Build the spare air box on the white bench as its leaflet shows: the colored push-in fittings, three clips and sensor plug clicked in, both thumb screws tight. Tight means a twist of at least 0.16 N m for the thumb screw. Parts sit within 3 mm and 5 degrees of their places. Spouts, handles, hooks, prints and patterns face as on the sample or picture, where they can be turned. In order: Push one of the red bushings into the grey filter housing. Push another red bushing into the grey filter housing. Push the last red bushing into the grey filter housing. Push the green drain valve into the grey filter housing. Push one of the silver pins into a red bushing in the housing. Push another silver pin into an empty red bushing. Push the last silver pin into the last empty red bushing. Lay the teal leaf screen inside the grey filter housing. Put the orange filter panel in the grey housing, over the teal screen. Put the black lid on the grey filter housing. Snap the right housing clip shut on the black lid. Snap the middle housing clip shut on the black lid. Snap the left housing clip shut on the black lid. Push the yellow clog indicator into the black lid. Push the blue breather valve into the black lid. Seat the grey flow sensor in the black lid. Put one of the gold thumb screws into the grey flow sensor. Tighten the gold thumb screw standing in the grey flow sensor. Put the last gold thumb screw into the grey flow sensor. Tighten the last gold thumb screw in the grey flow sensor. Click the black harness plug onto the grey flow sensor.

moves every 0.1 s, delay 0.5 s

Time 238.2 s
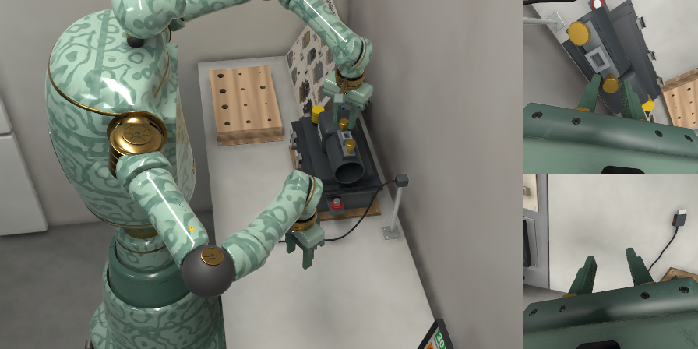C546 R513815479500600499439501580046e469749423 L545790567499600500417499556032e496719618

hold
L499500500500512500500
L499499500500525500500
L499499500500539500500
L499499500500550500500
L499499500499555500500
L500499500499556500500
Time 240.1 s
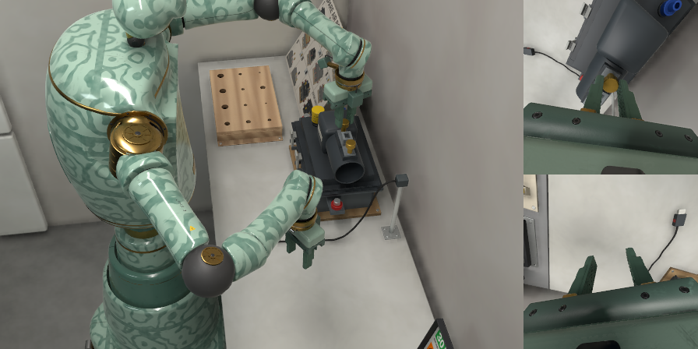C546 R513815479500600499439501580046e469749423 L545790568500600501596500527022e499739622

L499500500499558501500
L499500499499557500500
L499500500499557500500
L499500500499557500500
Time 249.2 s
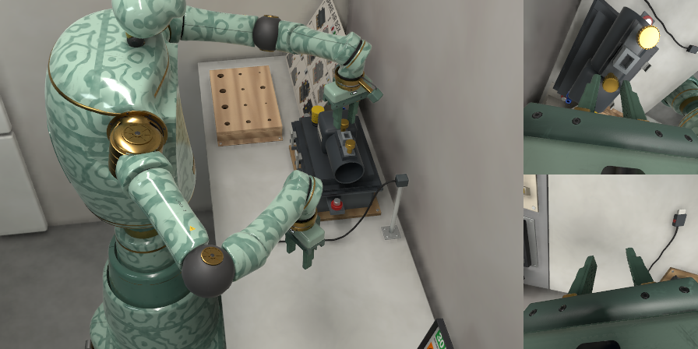C546 R513815479500600499439501580046e469748423 L545791568500600501413500451032e498757617

L500499501500445500500
L500499500500445500500
L499499500501446500500
L499499500501445500500
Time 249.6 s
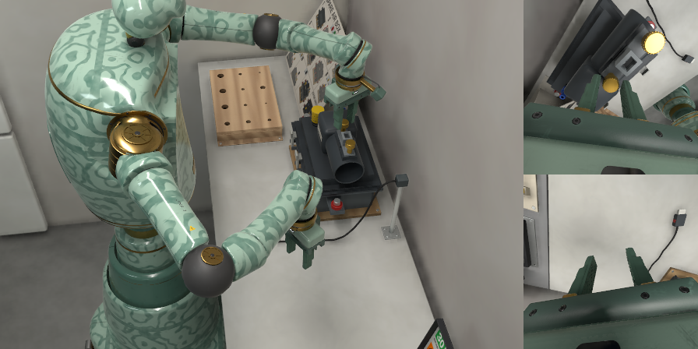C546 R513815479500600499439501580046e469749423 L545791567499600500431500427032e498754619

L499499500500445500500
L499500500500445500500
L500500500500445500500
L500499500501445500500
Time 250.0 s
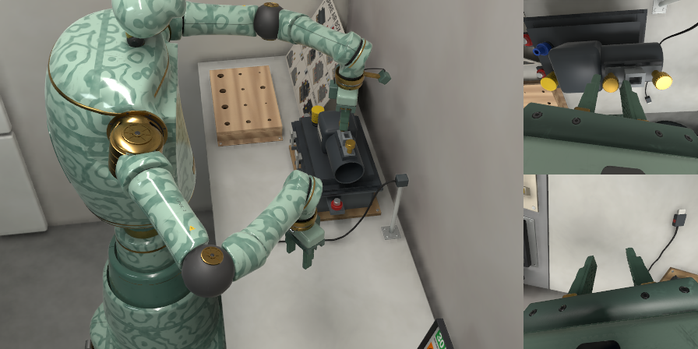C546 R513815479500600499439501580046e469749423 L545791567499600500514500401032e498748621

L499499500501445500500
L499499500500445500500
L499499500500445500500
L500499501500445500500
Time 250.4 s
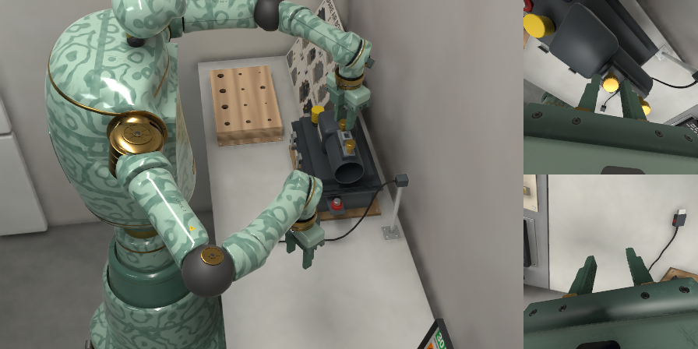C546 R513815479500600499439501580046e469749423 L545791567499600500574500433032e499742622

L500499500500445500500
L499499500500445500500
L499499500500446500500
L499499500501446500500
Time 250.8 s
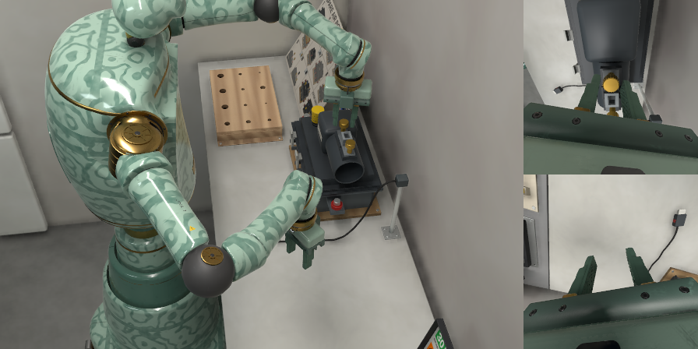C546 R513815479500600499439501580046e469749423 L545791567500600500600500507032e498736622

L499499500501445500500
L500500500500445500500
L500500500500446500500
L499499500500445500500
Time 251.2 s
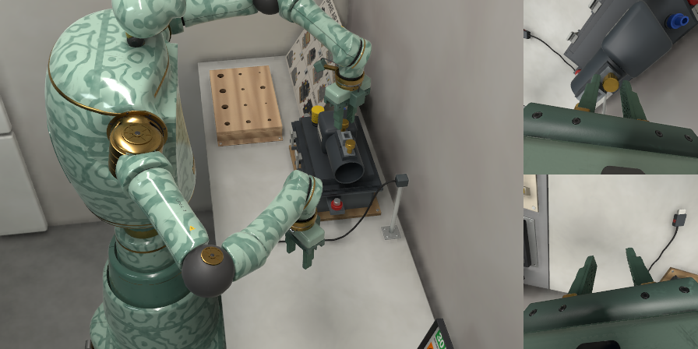C546 R513815479500600499439501580046e469749423 L545791567500600500565500576032e498730622

L499499500500445500500e496481492
L499499500500445500500e497487495
L500499500501457500500
L500500501500478500500
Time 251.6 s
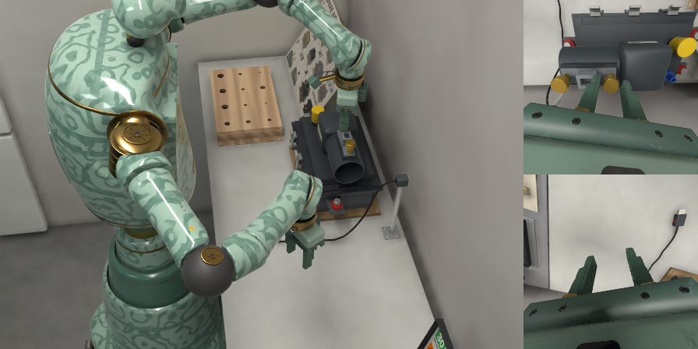C546 R513815479500600499439501580046e469749423 L545791567500600500492500600032e497725620

hold
L499499500
L499499500500501500468
hold
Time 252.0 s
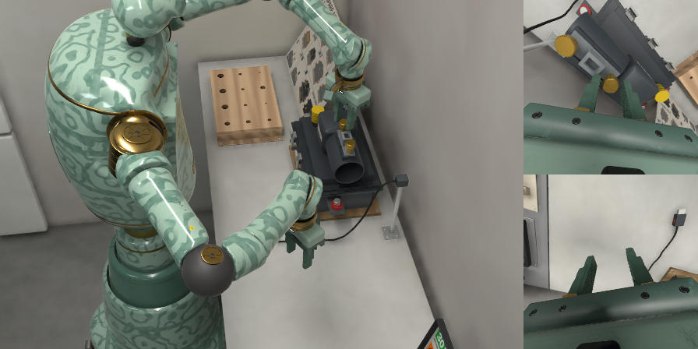C546 R513815479500600499439501580046e469748423 L545790567499600500424500565032e496719617

hold
hold
hold
hold
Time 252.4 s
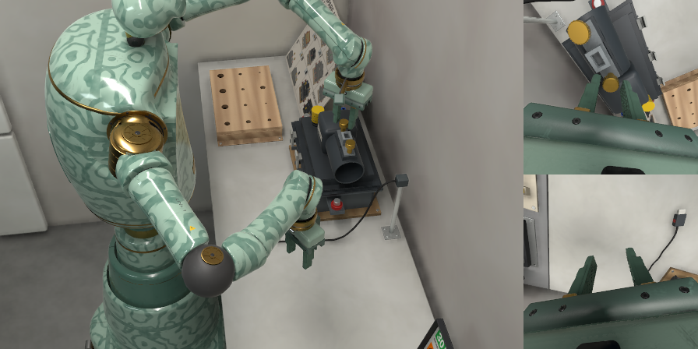C546 R513815479500600499439501580046e469748423 L545791568500600500417500556031e496719617

hold
hold
L500500500
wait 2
L500500500500511500500
L500500500500524500500
L500500500500539500500
L500500500500550500500
L500500500500556500500
L500500500499557500500
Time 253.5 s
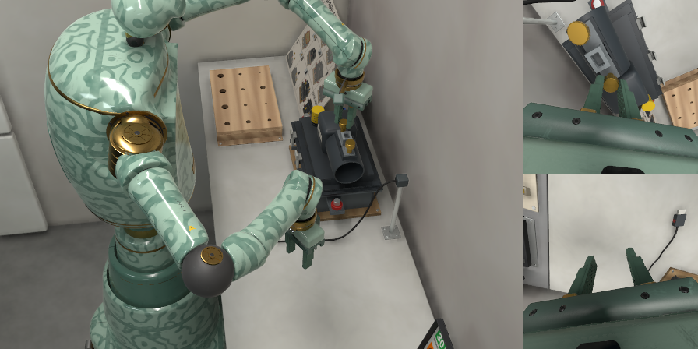C546 R513815479500600499439501580046e469748423 L545791567500600500418500557022e496719618

L500500500499557500500
L500500500499557500500
L500500500499558500500
L500500500499558500500
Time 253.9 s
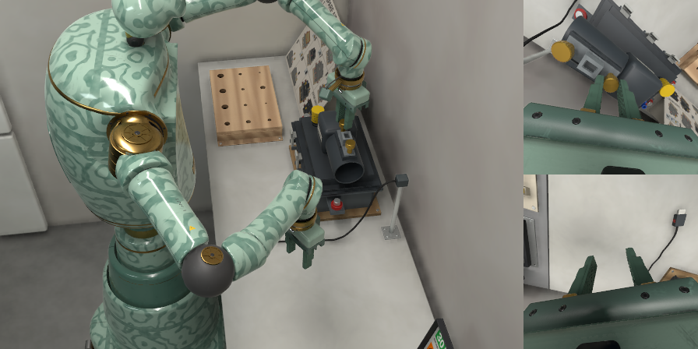C546 R513815479500600499439501580046e469748423 L545791568500600500465499594022e497725620

L500500500499557501500
L499500499499557501500
L499500499499557501500
L499500499499557501500
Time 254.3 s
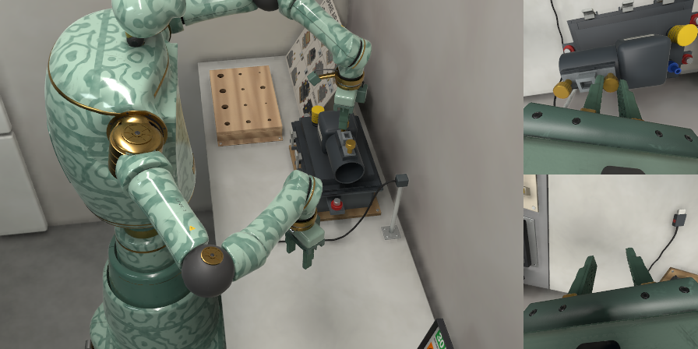C546 R513815479500600499439501580046e469748423 L545791568500600501545499589022e498732622

L499500500499557501500
L499500500499557501500
L499500500499557501500
L499500500499557501500
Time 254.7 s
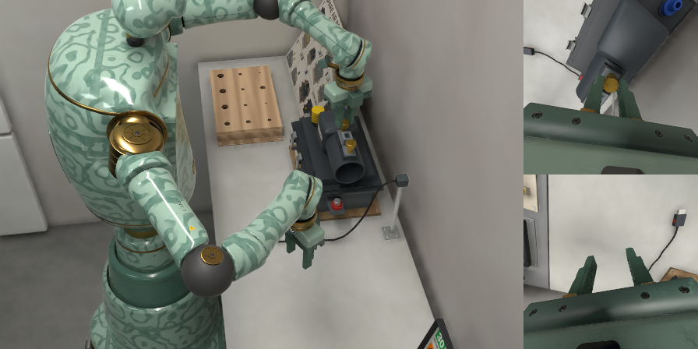C546 R513815479500600499439501580046e469748423 L545791568500600501596500527022e498739622

L499500500500557500500
L499500500500557500500
L499500500499557500500
L499500500499558500500
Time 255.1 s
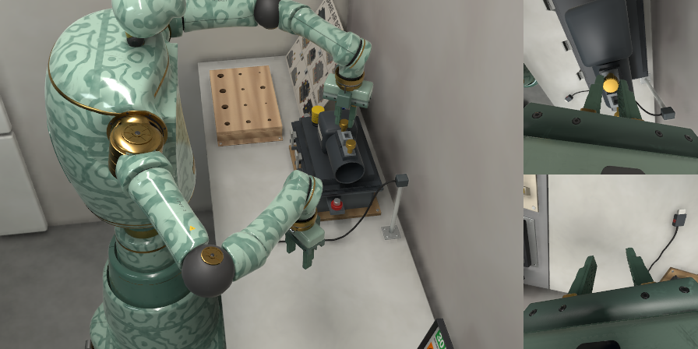C546 R513815479500600499439501580046e469748423 L545791568500600500585500448022e499745622

L499500500499557500500
L499500500499557500500
L499500500499557500500
L499500500499553501500
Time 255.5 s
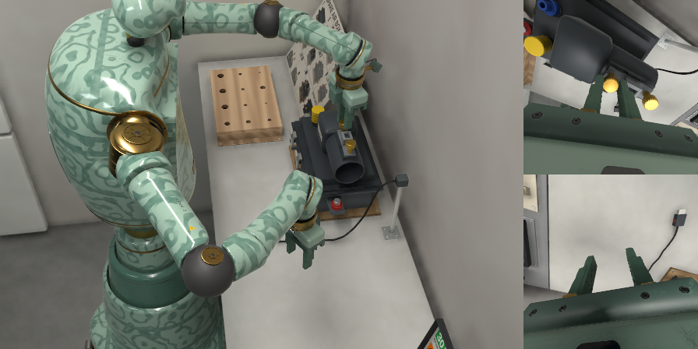C546 R513815479500600499439501580046e469748423 L545791568500600500519500402022e498751620

L499500500499534501500
hold
hold
hold
